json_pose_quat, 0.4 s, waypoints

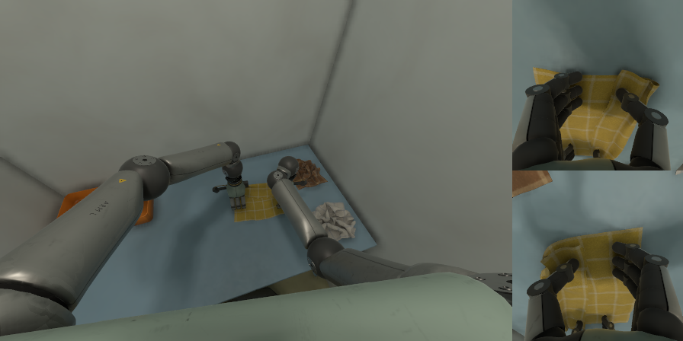R 550 -179 819, -2 2 -100, -100 -5 2, 50, tips 0 -38 145, 23 30 147, 0 30 147, -23 31 147. L 567 24 819, -2 -1 -100, 100 5 -3, 51, tips 0 38 145, 23 -31 146, 0 -31 147, -23 -31 147. Base. Head -7 52. Camera 129 -9 1590, 61 -7 -79, -12 -99 0
{"right": {"position": [0.550, -0.179, 0.819], "rotation": [0.001, 0.726, -0.688, -0.012], "gripper": 0.050, "thumb": [0.000, -0.038, 0.145], "index": [0.023, 0.030, 0.147], "middle": [0.000, 0.030, 0.147], "ring": [-0.023, 0.031, 0.147]}, "left": {"position": [0.567, 0.024, 0.819], "rotation": [0.006, -0.690, -0.724, 0.012], "gripper": 0.051, "thumb": [0.000, 0.038, 0.145], "index": [0.023, -0.031, 0.146], "middle": [0.000, -0.031, 0.147], "ring": [-0.023, -0.031, 0.147]}, "base": [0.000, 0.000, 0.000], "head": [-0.119, 0.902]}

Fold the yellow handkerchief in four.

{"right": {"position": [0.556, -0.178, 0.817], "rotation": [0.002, 0.726, -0.688, -0.014], "gripper": 0.068, "thumb": [0.000, -0.048, 0.145], "index": [0.023, 0.038, 0.147], "middle": [0.000, 0.038, 0.147], "ring": [-0.023, 0.038, 0.147]}, "left": {"position": [0.570, 0.024, 0.817], "rotation": [0.007, -0.690, -0.723, 0.013], "gripper": 0.064, "thumb": [0.000, 0.045, 0.145], "index": [0.023, -0.036, 0.146], "middle": [0.000, -0.036, 0.147], "ring": [-0.023, -0.037, 0.147]}, "head": [-0.117, 0.901]}
